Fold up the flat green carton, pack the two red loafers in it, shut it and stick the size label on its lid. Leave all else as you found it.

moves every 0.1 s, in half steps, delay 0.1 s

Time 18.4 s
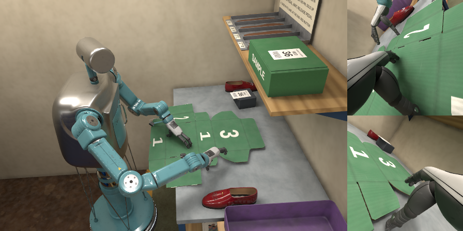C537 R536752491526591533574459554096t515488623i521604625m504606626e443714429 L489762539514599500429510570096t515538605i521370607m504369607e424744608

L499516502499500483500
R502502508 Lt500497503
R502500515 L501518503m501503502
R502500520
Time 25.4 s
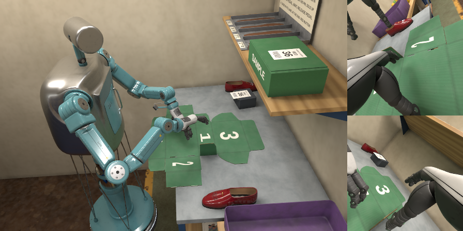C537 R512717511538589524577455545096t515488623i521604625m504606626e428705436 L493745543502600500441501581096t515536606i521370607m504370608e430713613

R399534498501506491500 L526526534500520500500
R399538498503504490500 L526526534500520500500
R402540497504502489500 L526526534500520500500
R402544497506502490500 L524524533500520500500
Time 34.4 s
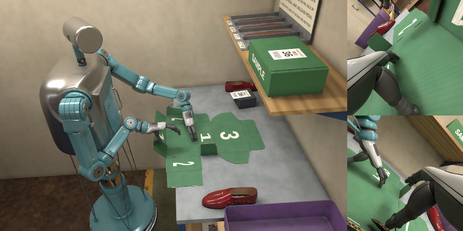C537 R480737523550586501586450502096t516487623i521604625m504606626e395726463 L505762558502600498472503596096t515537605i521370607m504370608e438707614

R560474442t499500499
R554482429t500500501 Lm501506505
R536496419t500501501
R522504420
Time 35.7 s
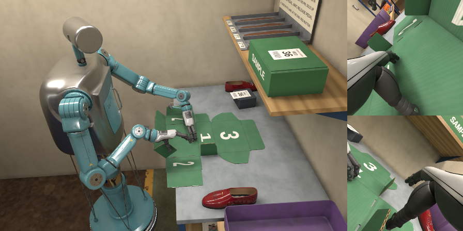C537 R492733502550586501586450502096t515488623i521604625m504606626e398722449 L505762558502600498472503596096t515537605i521370607m504370608e438707614

R492500447517478499500
R477506428518474492500
R462518431517474487500
R451534438514478480500
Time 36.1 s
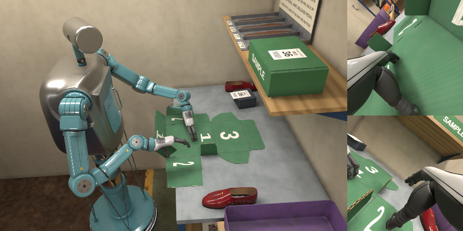C537 R487734490553582520583445510096t515488623i521604625m504606626e388711429 L505762558502600498472503596096t515537605i521370607m504370608e438707614

R447548445509484473500
R450558454504490470500
R457562463501494468500 Lm500505504
R470562473499498467500 Lt496492506
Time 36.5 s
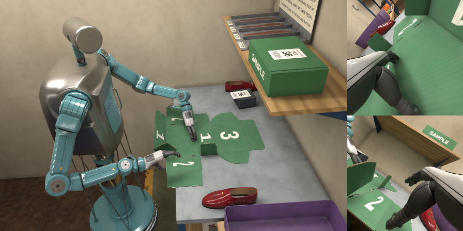C537 R478742481565571528570430514096t515488623i521604625m504606626e368710434 L505762558502600498472503596096t515537605i521370607m504370608e438707614

R479558481499500467500
R488548488501502468500
R496538491503502467500
R503528495503504467500e539522549
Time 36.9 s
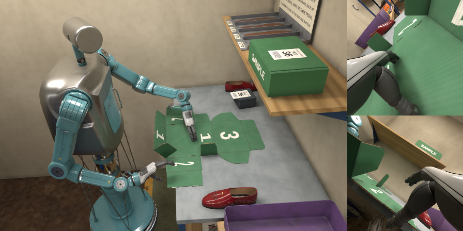C537 R474753477581551528549414513096t515488623i521604625m504606626e361720469 L505762558502600498472503596096t515537605i521370607m504370608e438707614

R511518497502506469500e543520521
R529508499502504480500e541516497
R545496499e536510479
R538482499500500500500e516502470
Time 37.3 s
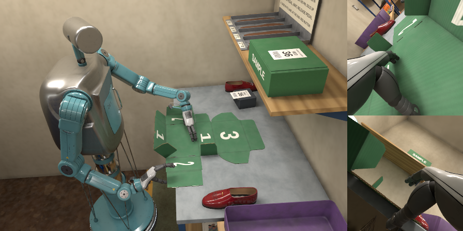C537 R478755476589537526536407510096t515488623i521604625m504606626e368723471 L505762558502600498472503596096t515537605i521370607m504370608e438707614

R520468498e493494468
R509456501499500502500e480490467
R510446503498500503500e475486464 Lt496491507
R510436511499500506500e476484462
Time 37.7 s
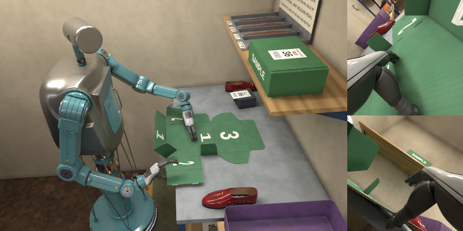C537 R481746476589539526537408511096t515487623i521604625m504606626e367721463 L505762558502600498472503596096t515537605i521370607m504370608e438707614

R513426517499500506500
R513422529499500506500 Lm500504505
R512420542499500506500
R511424556499500506500t499503501 Lm501505504
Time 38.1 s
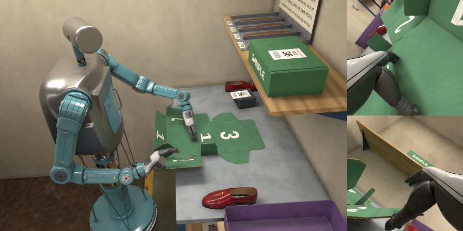C537 R483732481587543525541410512096t516486622i521604625m504606626e364719458 L505762558502600498472503596096t515537606i521370607m503370608e438707614

R511434567498500508500
R511446576498500508500t499504501
R509458582497498505500t500505501
R508470584499498506500 Lm502505504
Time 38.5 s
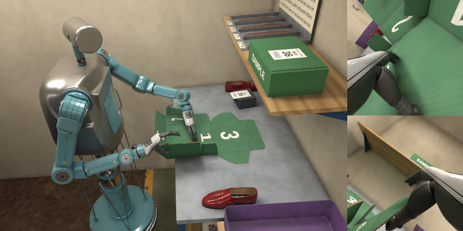C537 R484719495584548524546412513096t514487623i521604625m504606626e364719458 L505762558502600498472503596096t515537606i521370607m503370608e438707614

R506480583499500506500
R505490573499500506500 Lt497491507
R505498559499500506500
R506504517498500508500t502502500
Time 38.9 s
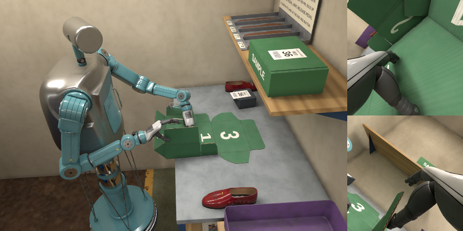C537 R484715511582552524549414515096t514490623i521604625m504606626e368722467 L505762558502600498472503596096t515537606i521370607m504369608e438707614

R506506474498500508500t503503500e513500454
R507512434498498511500e511490416 Lm502505503
R507522411497498512500e507480402 Lt496491506
R506534404496500514500e499472408
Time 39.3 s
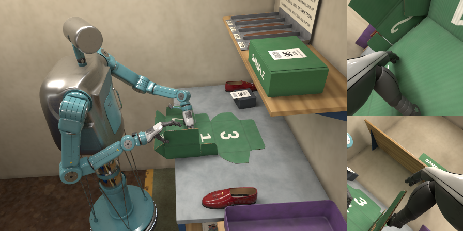C537 R485718501578558523556419517096t516493623i521604625m504606626e370721454 L506762558502600498472503596096t515537605i521370607m504370608e438707614

R497544415496502514500e489468424 Lt496491507
R467532450495502516500t501499501e466466447 Lt496491507
R441512486494500518500t499496501e450466470
R454500503496500514500t499496500
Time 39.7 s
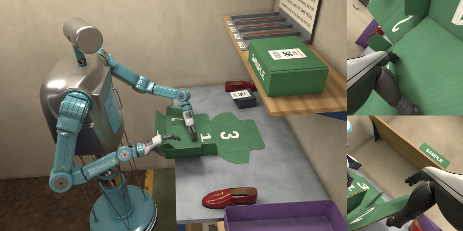C537 R480724490572566521563425519096t516492623i521604625m504606626e367715443 L506762558502600498472502596096t515537605i521370607m504370608e438707614

R484500504 Lm501505504
hold
R504502500
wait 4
Lm502505505
Rt500501501i501500500m500498500 Lt497492507i500502502
R499496513508496507500t500496498i500505497m500504498 L493514503t499491508i500508506m500508507
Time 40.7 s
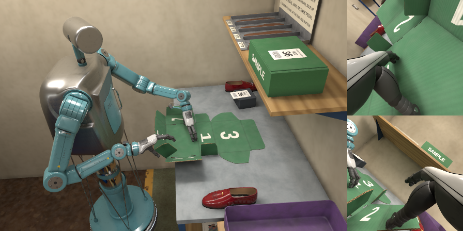C537 R475724490569569520567428520096t515489623i521604625m504606626e363713442 L506762558502600498472502596096t515537605i521370607m504369608e438707614

R494490534517492515500t500490495i500515493m500510495 L493494503t500487510i500513510m500513510
R493486563516486521500t500486493i500512493m500513493 L497474505501496503500i500513510m501514510
R492488588504482525500t502484490i500520486m500513490 L501462510496486500500t500490508i500513509m501515510
R500496602494480526500t500484488i500516487m500512490 L508460521492476498500t500494504i500513508m500513508
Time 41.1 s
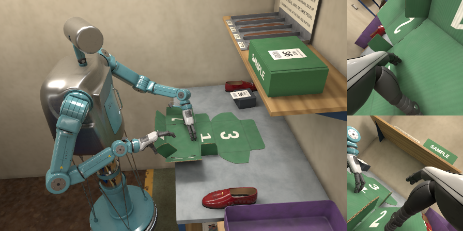C537 R474722497561573530572433517096t515480619i521613621m504614621e367713439 L505760559501600499471502596096t515528613i521381616m504379616e438707616

R510510604486480527500t500489490i500513489m500511491 L517466531488468497500t500496503i500507504m500511507
R523524602480480525500t501494494m500509493 L527472541488466497500t500496502i500506503m500506503
R530532599478480524500t498498498 L531478549489466496500t500496502m500504501
R538540592478480524500t499499499i500501499 L533484557490464494500t500493504
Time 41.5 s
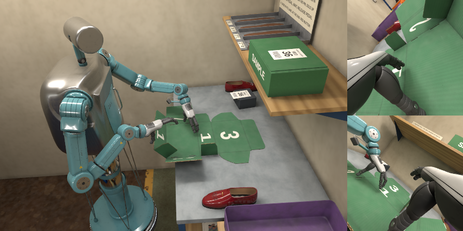C537 R475724519542586530580449533096t516464607i521629608m504628610e389721446 L508752564503600492452509587096t515520619i521394624m504392625e434707622

R541548587477480523500 L533488562489464496500t500495502i500505502m500504501
R545556580477482523500 L537488564487464495500t500502498i501500500m500499500
R547564577477482523500e602480556 L538490565490466494500t500497501m500499500
R546572567478484522500e598470547 L537492566490466494500t500497502i500497499m500499500
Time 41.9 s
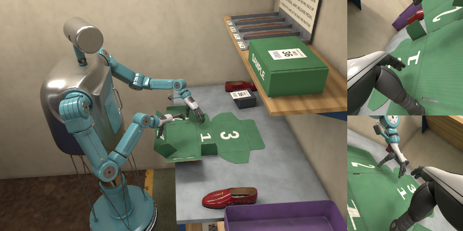C537 R484736539521596517581473553096t515464606i521630607m504631608e417721464 L517749578511598484430519568096t515516621i521396625m504394625e429708627

R545578557478484522500 L537494566490464494500i500499500
R536576545482486522500 L536496565488464493500
R524568533486486520500 L535496563488466493500
R512546519491492511500 L534496560487466495500
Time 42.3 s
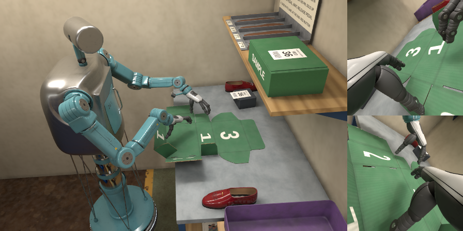C537 R491750549506600504577493563096t515464606i521630607m504631608e429717472 L524747590519596481417526550096t515512623i521395624m504394625e427708629

R503520507 L532496556487466495500
R500506500500500500500 L528498551487466495500
L524500547487466495500
R500500500 L521502538487466495500
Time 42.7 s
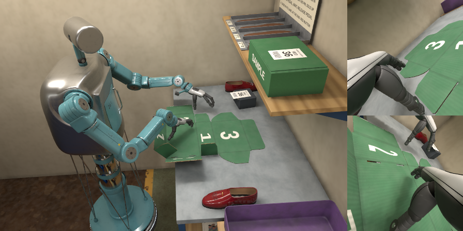C537 R492756551500600500575499566096t515463606i521630607m504631608e432715476 L532746603529593477409534522096t515512623i521396625m504394625e425710628

L518504532487466495500
L513506524487466495500
L509508517484466495500
L507506509489474496500
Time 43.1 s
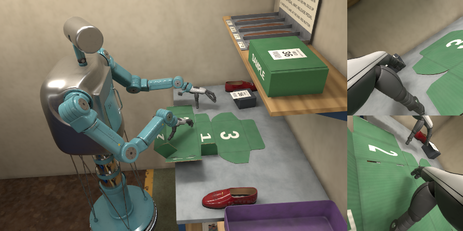C537 R492756551501600500575499566096t515463606i521630607m504631608e432715476 L536747609538589476408538496096t515512623i521396625m504394625e423714622

hold
hold
hold
hold
hold
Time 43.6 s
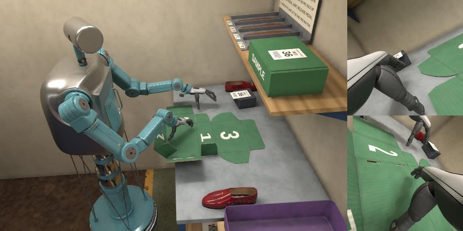C537 R492756551501600500575499566096t515463606i521630607m504631608e432715476 L536747610541588476409539486096t515512623i521396625m504394625e422715620

hold
R497500501
hold
R498500499
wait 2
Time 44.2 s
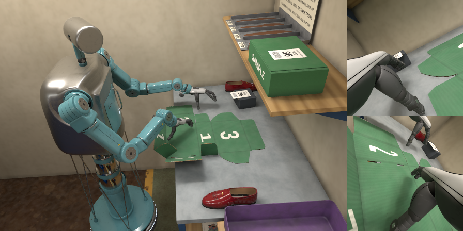C537 R492756551501600500575499566096t515463606i521630607m504631608e431715476 L536747610541588476409539487096t515512623i521396625m504394625e422715620

R500522500 L499510497
R500544500 L500518496
R499546502 L499522495
R499532502 L500518496
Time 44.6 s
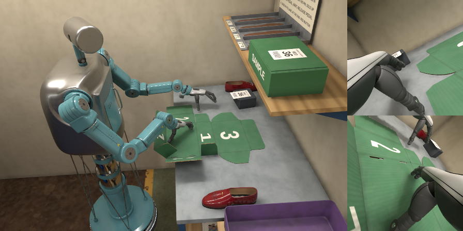C537 R492762551500600500575499566096t515463606i521630607m504631608e431716476 L536750610541588476409539487096t515512623i521396625m504394625e422715619

R498516499501500494500 L499514497
R497512498500500488500m500499502
R498510496499500486500t501501501m501499502
R498508496500500484500
